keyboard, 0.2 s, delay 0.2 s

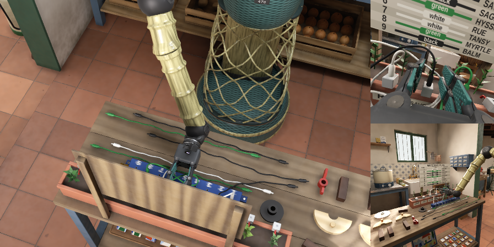R -34 1364 586, -32 3 -95, -95 1 32, 44. Base. Camera 2308, 0 85 52, 100 0 0

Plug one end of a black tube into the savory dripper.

> d6 r1 w19 i1
